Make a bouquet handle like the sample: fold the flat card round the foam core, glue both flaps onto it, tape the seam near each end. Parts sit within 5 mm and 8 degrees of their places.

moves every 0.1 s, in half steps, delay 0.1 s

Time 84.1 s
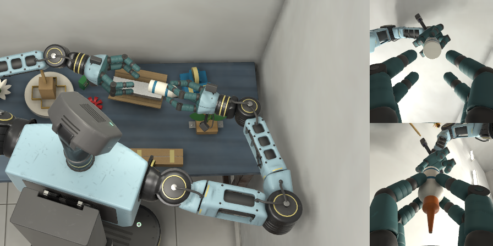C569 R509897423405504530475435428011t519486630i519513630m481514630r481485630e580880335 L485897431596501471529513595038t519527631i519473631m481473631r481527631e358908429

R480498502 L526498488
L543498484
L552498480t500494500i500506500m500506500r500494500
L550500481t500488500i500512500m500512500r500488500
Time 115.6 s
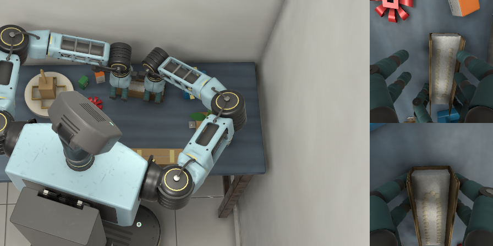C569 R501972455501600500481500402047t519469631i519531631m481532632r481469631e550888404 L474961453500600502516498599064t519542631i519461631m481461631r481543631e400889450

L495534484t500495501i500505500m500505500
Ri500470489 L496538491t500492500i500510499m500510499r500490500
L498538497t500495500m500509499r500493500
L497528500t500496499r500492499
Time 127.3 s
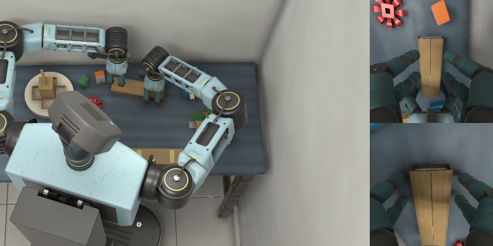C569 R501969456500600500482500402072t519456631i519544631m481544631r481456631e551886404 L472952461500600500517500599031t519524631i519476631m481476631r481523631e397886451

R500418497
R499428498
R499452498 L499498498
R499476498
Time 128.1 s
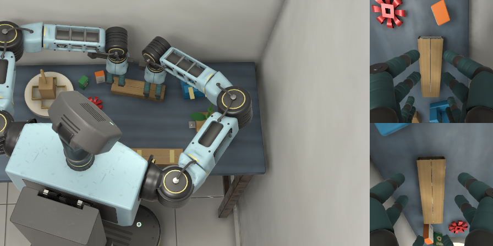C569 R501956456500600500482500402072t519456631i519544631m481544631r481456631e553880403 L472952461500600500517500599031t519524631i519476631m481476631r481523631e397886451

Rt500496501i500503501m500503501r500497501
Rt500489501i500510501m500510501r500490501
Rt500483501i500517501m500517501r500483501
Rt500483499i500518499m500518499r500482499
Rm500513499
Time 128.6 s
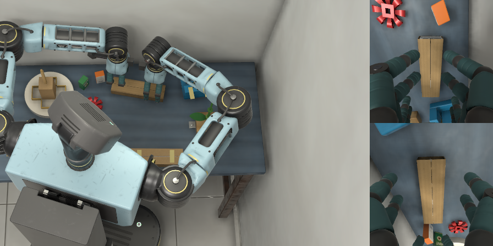C569 R501956456500600500482500402104t519439632i519559632m481559632r481441632e553880403 L472952461500600500517500599031t519524631i519476631m481476631r481523631e397886451

Rt500495499r500493499
hold
hold
R502498496500502500500t500506500i500494500m500494500r500506500 L489494495
R505496496500506500500t500512500i500488500m500488500r500512500 L478488494
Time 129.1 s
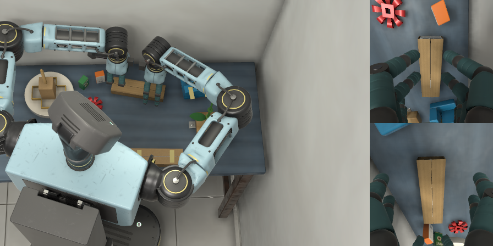C569 R501956456500600500482500402112t519436631i519564631m481565631r481435631e553880403 L472952460500600500517500599031t519524631i519477631m481476631r481523631e397886451

R510494493500512500500t500512500m500488500 L454478491e454480498
R514492492500518500500t500511500i500489500m500489500r500510500 L429468487e431478493
R517490490500526500500t500511499i500489500m500489500r500510500 L401456483e403470486
R522488489500534500500t500512494i500489497m500489497r500511499 L379446479
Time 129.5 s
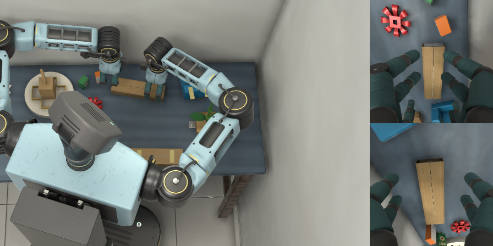C569 R503955455500600500474500403082t519451631i519550632m481551632r481448632e554880402 L463948459500600500517499599031t519524631i519477631m481476631r481523631e387883450

R525490487502544499500t500513487i500490491m500489492r500510494 L364440475
R528488487502550499500t500516483i500486485m500486485r500511488 L359438476
R529488486500556500500t500513486i500485483m500485483r500516482 L369442476
R529488486500558500500t500510490i500488487m500488486r500514485 L386450479
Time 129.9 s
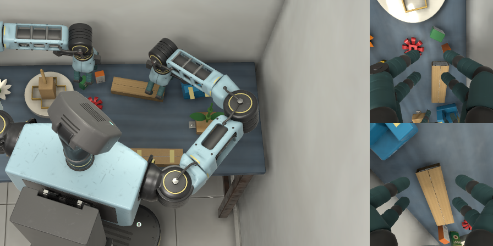C569 R507954453500600500451500413047t518471614i519534619m481534619r481463621e558879399 L443939456501600501517499599031t519524631i519477631m481476631r481523631e367878443

R529490486500560500500t500508495i500491491m500491491r500511489 L414462483
R529490486500562500500t500509497i500492494m500491494r500509493 L442474488
R529490486500562500500t500510499i500492497m500491497r500508496 L467484492
R531490488500562500500t500505500i500491499m500491499r500509498
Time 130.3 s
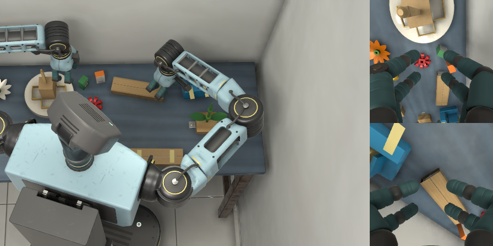C569 R512952451500600500426500433025t519482609i519523610m481522610r481477610e561878396 L432934454501600500517499599031t519524631i519477631m481476631r481523631e357877436

R529490486499562498500t500504500i500494499r500506499
R531490485499560498500i500495500m500495500r500506500e518488480
R535490484500560500500i500498499m500498499r500502499
R539490482500558500500t500504498i500495497m500495497r500505497
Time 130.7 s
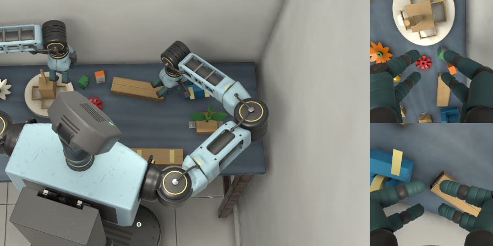C569 R516951450500600500409500460015t519485609i519516609m481516609r481483609e564877393 L431934454500600500517500599031t519524631i519477631m481476631r481523631e356877436

R551492475500548500500t500501500i500498500m500499500r500502500
R563494471500536500500t500499501
R569500469t500498501
R566508472500510500500
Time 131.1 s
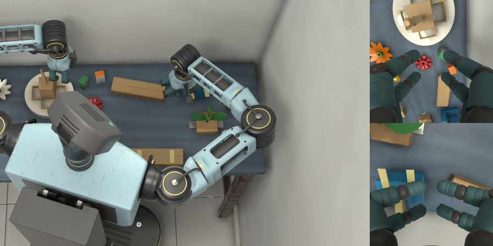C569 R525950446500600501402500481012t519486609i519514609m481515609r481485609e569876386 L431934454500600500517500599031t519524631i519477631m481476631r481523631e356877436

R552518477
R537526483
R522526489
R510520493
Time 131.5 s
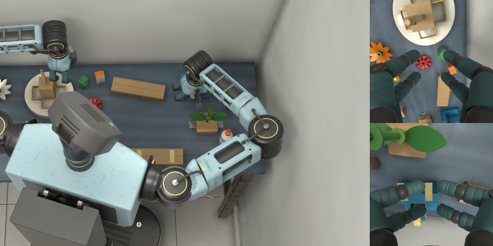C569 R532953443500600500402500482013t519485609i519514609m481515609r481485609e572878381 L431934454500600500517500599031t519524631i519477631m481476631r481523631e356877436

R504512495 L499500498
hold
hold
hold
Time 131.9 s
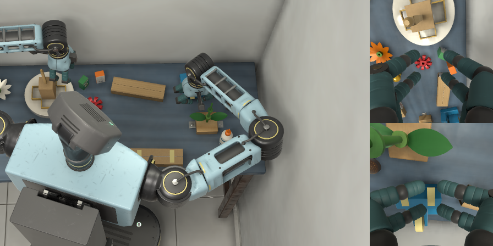C569 R532955443500600500402500482013t519485609i519514609m481515609r481485609e572878381 L431934454500600500517500599031t519524631i519477631m481476631r481523631e356877436

R500512500
R500524500
R500538500
R500546500
R499544498
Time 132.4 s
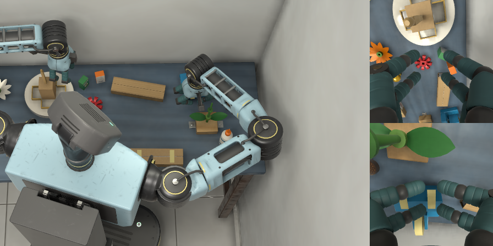C569 R532959443500600500402500482013t519485609i519514609m481515609r481485609e572880382 L431934454500600500517500599031t519524631i519477631m481476631r481523631e356877436

R502534499500500500500
R500520497
hold
hold
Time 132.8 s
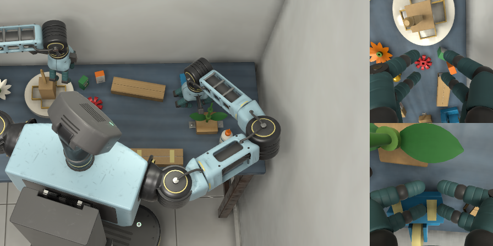C569 R532964443500600500402500482013t519485609i519514609m481515609r481485609e571882383 L431934454500600500517500599031t519524631i519477631m481476631r481523631e356877436

Rt500505500i500495500m500495500r500505500
R499500498
Rt500505500i500495500m500495500r500505500
Rt500505500i500495500m500501500r500500499
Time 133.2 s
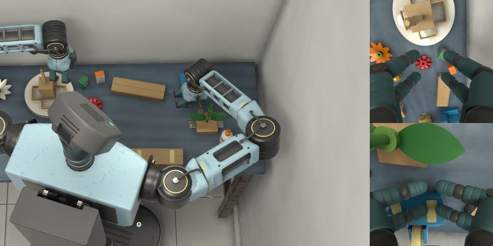C569 R532964443500600500402500482005t519490609i519511609m481512609r481489609e571882383 L431934454500600500517500599031t519524631i519477631m481476631r481523631e356877436

Rt500505500i500495500m500501500r500499500
Rt500503500i500497500m500499499r500501499
Rt500500498i500499498m500496498r500504498
hold
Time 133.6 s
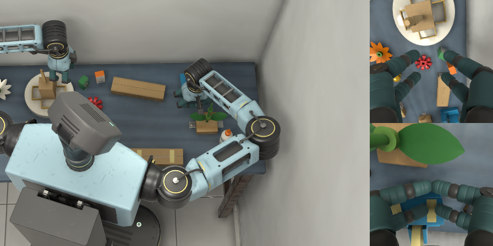C569 R532964443500600500402500482000t519494610i519507610m481512609r481489609e571882383 L431934454500600500517500599031t519524631i519477631m481476631r481523631e356877436

hold
Rt500501499i500499498m500497498
Ri500499499r500503499
Rt500501500
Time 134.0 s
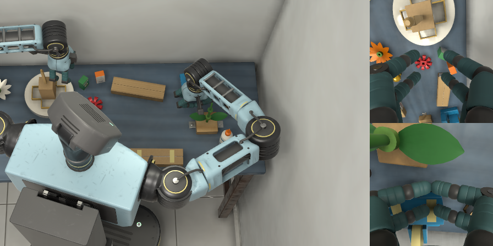C569 R532964443500600500402500482000t519493608i519507607m481510608r481490608e571882383 L431934454500600500517500599031t519524631i519477631m481476631r481523631e356877436

Rm500498499r500502499
hold
R500496500
R500490500
R500482500
R499474498
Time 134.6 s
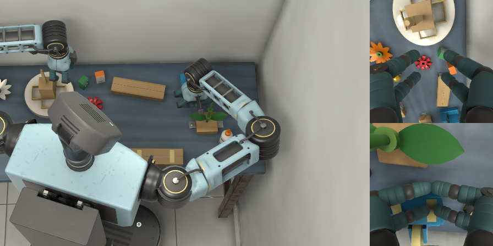C569 R532963443500600500402500482000t519493608i519507607m481510609r481490608e571882383 L431934454500600500517500599031t519524631i519477631m481476631r481523631e356877436

R500464497
R496458498500498500500e502480499
R480464507502484499500e494480512
R459474515504466499500
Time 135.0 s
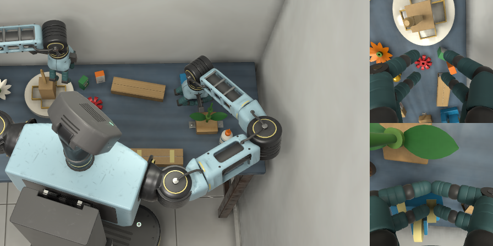C569 R532958443500600500402500482000t519493608i519507607m481510609r481490608e572879382 L431934454500600500517500599031t519524631i519477631m481476631r481523631e356877436

R440484523508442497500
R430490526509426496500
R427492528511414495500
R428492527511410495500
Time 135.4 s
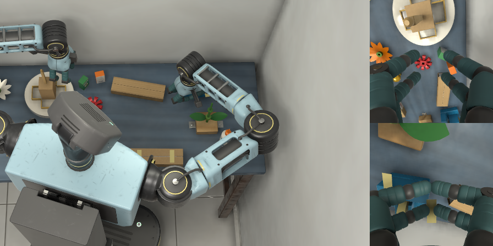C569 R524956447501600504411503455000t519493608i519507607m481510609r481490608e568878388 L431934454500600500517500599031t519524631i519477631m481476631r481523631e356877436

R434494525511408492500
R438494523510408490500
R439496522512406489500e469492535
R441496521511406487500e465492537
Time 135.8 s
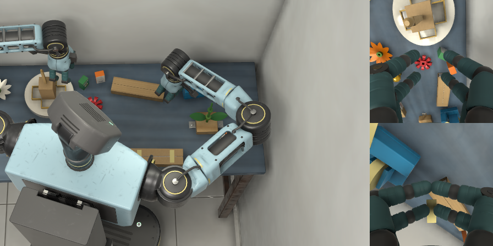C569 R514955451502599510442509419000t519493608i519507607m481510609r481490608e563878394 L431934454500600500517500599031t519524631i519477631m481476631r481523631e356877436

R444496521512408486500e464490536
R445496520511408485500
R446496522511408482500
R445498520510408480500
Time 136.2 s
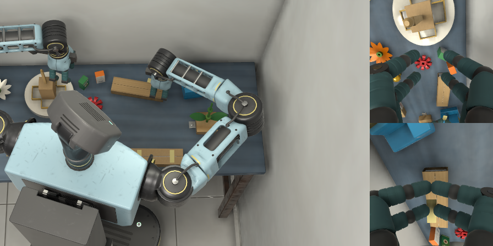C569 R505955455503599517488517402000t519493608i519507607m481510609r481490608e558876399 L431934454500600500517500599031t519524631i519477631m481476631r481523631e356876436

R445498520509408479500
R444500521509410479500
R444500521510410476500
R442502522510410476500
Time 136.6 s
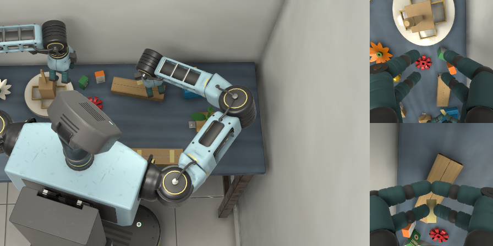C569 R497954459505597523537520409000t519493608i519507607m481510609r481490608e552876404 L431934454500600500517500599031t519524631i519477631m481476631r481523631e356876436

R440504523508410474500e449492532
R438506523507410473500e440488533
R436510524509412471500e439492532
R434514525508416470500
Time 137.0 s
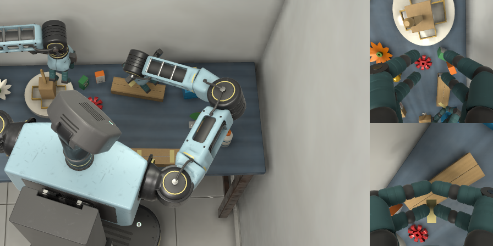C569 R488955463505595530577515437000t519493608i519507607m481510609r481490608e543874409 L431934454500600500517500599031t519524631i519477631m481476631r481523631e356877436

R438520523507424473500
R445528520507436475500
R462530513504452482500
R477526506503468488500
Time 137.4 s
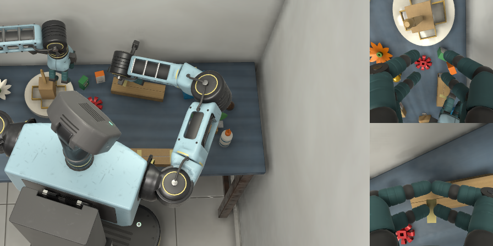C569 R478959467507593535596504472000t519493608i519507607m481510609r481490608e534876413 L431934454500600500517500599031t519524631i519477631m481476631r481523631e356877436

R490516503503482493500
hold
hold
hold
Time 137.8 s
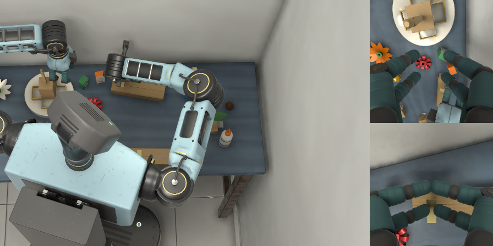C569 R476961467507593537598500483000t519493608i519507607m481510609r481490608e532877413 L431934454500600500517500599031t519524631i519477631m481476631r481523631e357877436

hold
R500510497496500501500
R500520497490498500500
R500532497487498499500
R500536497486498501500
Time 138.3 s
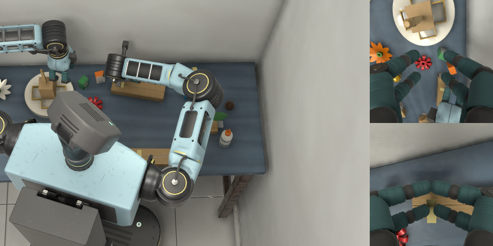C569 R476963467507594534599499483000t519493608i519507607m481510609r481490608e531878414 L431934454500600500517500599031t519524631i519477631m481476631r481523631e356877436

R500532497490500500500
R500526497
R502520499498500501500
R502518499501500504500
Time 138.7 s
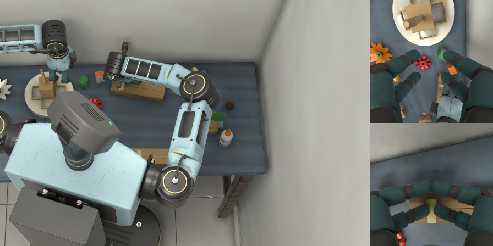C569 R476968467507595529599498484000t519493608i519507607m481510609r481490608e530881414 L431934454500600500517500599031t519524631i519477631m481476631r481523631e356877436

R502514499
R502510499
R503508498
Rt500499500
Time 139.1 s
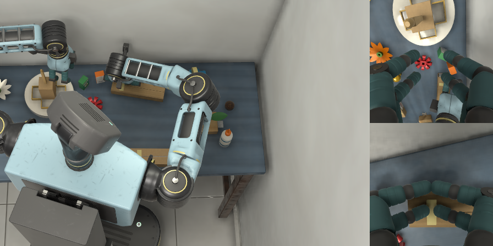C569 R476970467505595529599500484000t519493608i519507607m481510608r481490608e530882414 L431934454500600500517500599031t519524631i519477631m481476631r481523631e356877436

Rt500497500i500503500m500501500r500499500
Rt500491501i500509501m500506501r500494501
Rt500488501i500512502m500509502r500491502
R500504497m500510503r500490503
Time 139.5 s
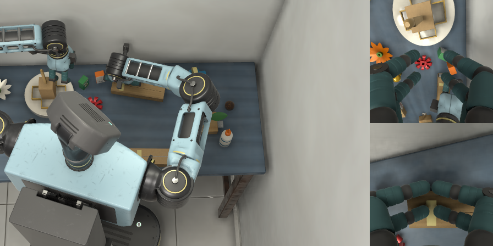C569 R476970467505596529599500484008t519487609i519512608m481511606r481489606e530883414 L431934454500600500517500599031t519524631i519477631m481476631r481523631e357877436

Rm500511503r500489503
Ri500503500m500510504r500490504
Rm500510504r500491504
Rr500492504
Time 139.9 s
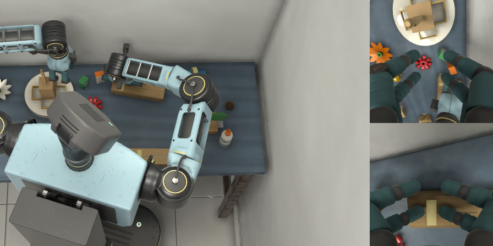C569 R476970467505596529599500484023t519480609i519519609m481518607r481482607e530883414 L431934454500600500517500599031t519524631i519477631m481476631r481523631e357877436

R503496498m500508505r500492505
R503488498
R503486498
R502490499r500496503
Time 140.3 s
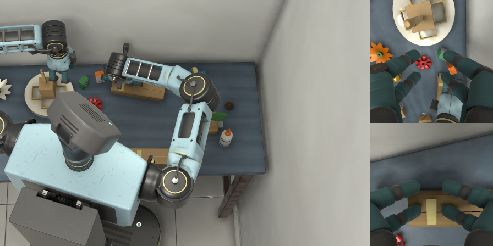C569 R476969467505596529599500484024t519480609i519520609m481523610r481477610e531882414 L431934454500600500517500599031t519524631i519477631m481476631r481523631e357877436

Rm500500501r500500501
Rm500496499r500504499
Rm500495498r500505498
hold
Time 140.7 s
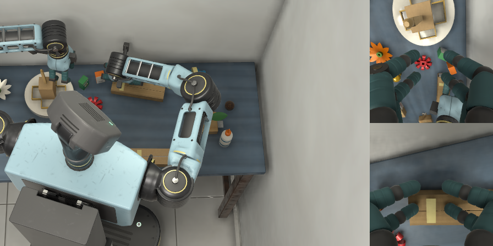C569 R476968467505595530599500484024t519480609i519520609m481524611r481476611e531882414 L431934454500600500517500599031t519524631i519477631m481476631r481523631e356877436

R502498496
R507498485504500495500m500498499r500502499
R513498473509500491500
R519498464511500487500
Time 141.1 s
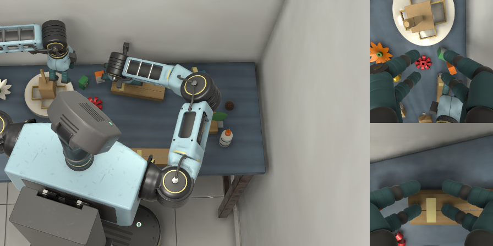C569 R476968467506595530599499484024t519480609i519520609m481521609r481479610e531881414 L431934454500600500517500599031t519524631i519477631m481476631r481523631e356877436

R521498460512500486500
R516504471
R511510482
R504510492
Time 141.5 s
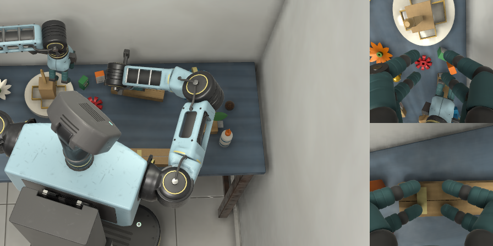C569 R479968462512593536598494484024t519480609i519520609m481520609r481480609e532879413 L431934454500600500517500599031t519524631i519477631m481476631r481523631e356877436

hold
R502500496r500499501
R503494498r500498502
R506492508
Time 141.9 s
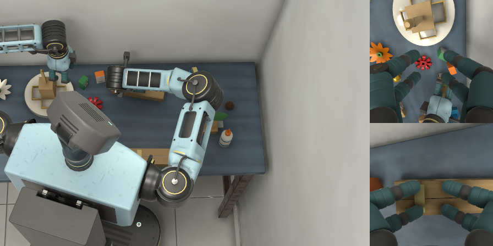C569 R479969461512593536598493483024t519480609i519520609m481520609r481481607e532879413 L431934454500600500517500599031t519524631i519477631m481476631r481523631e357877436

R506494518r500498502
R504502519r500500501
R501508512
R501510504
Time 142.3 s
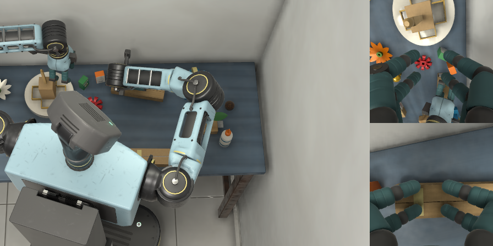C569 R480969464512593536598493483024t519480609i519520609m481520609r481480609e532879413 L431934454500600500517500599031t519524631i519477631m481476631r481523631e356877436

Rr500499500
R503500500
R504492502
R505490511r500498502
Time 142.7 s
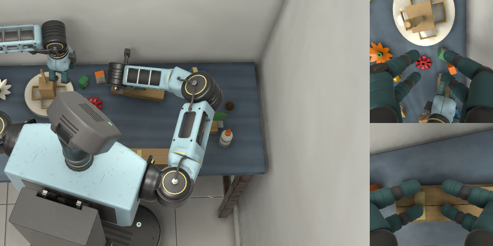C569 R480969464512593536598494484024t519480609i519520609m481520609r481481607e532880413 L431934454500600500517500599031t519524631i519477631m481476631r481523631e357877436

R506492518r500498502
R505502516r500500501
R503510510
hold
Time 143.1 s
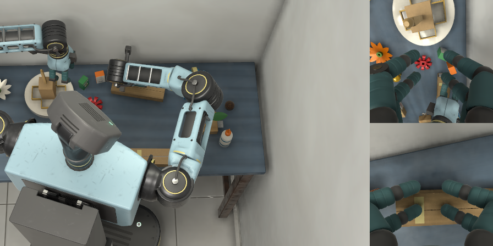C569 R480968467512593536598493484024t519480609i519520609m481520609r481480609e531880414 L431934454500600500517500599031t519524631i519477631m481476631r481523631e356877436

R503508500
hold
hold
Rr500498502
Rr500498503
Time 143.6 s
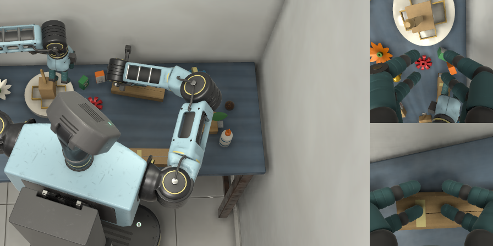C569 R480969467512593535598494484024t519480609i519520609m481520609r481481607e531881414 L431934454500600500517500599031t519524631i519477631m481476631r481523631e357877436

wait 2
R503496498r500497504
R503486498
R503470498r500497504
R508454497t500505500i500495500m500495500r500504502
R531450488497496500500r500506499e533462488
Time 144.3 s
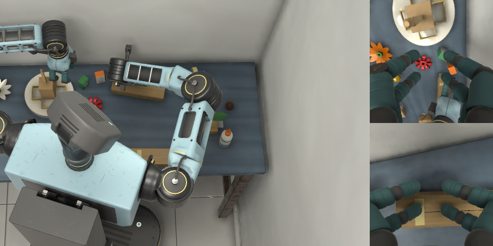C569 R480967467512593536598494484023t519480609i519520609m481520609r481479611e532879413 L431934454500600500517500599031t519524631i519477631m481476631r481523631e357877436

R564454476493494500500t500501500i500499500m500499500r500503498e560458477
R603458465486488501500t500502498i500496498m500496498r500505496e591458459
R632460456478484501500t500501500i500499500m500499500r500501499e607456442
R650460451474480502500t500502500i500497499m500497499r500503499e618464427
